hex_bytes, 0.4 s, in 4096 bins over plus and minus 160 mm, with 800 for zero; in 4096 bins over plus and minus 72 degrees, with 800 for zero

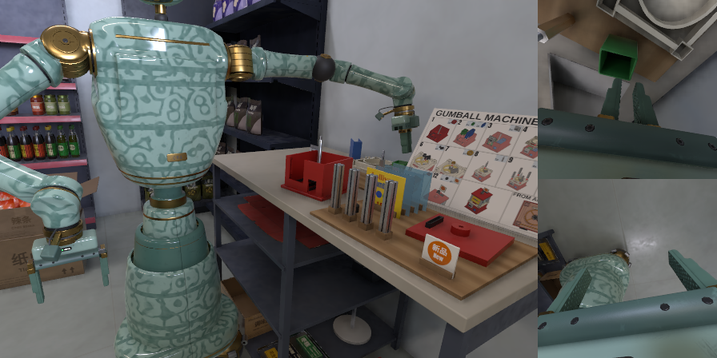R -413 437 579, 0 100 0, -86 0 -52, 110. L 500 208 1091, 16 97 -18, 71 1 70, 18. Base. Camera 1143, 1 29 96, 100 -3 0

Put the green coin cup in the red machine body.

8008008008008008000007F881C8368017FA7FCD6C800800800
